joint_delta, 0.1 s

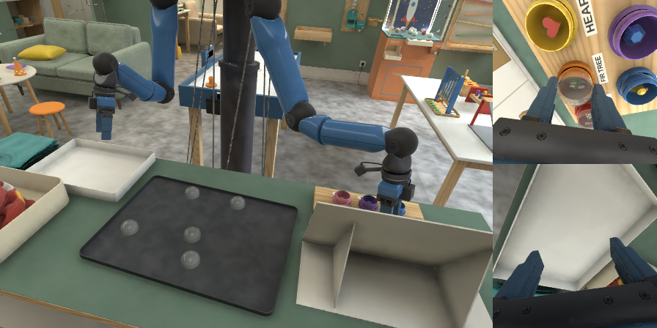R joints -10 5 125 0 -112 35, 478 -144 134, 31 5 -95, 40 90 18, 94. L joints 72 31 76 -2 -96 8, 256 760 67, 3 18 -98, -98 18 0, 47. Torso joints 665. Base. Camera 994 745 625, -71 -44 -55, -55 84 4

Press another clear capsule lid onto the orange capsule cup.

L500501497499500500515 B500500500
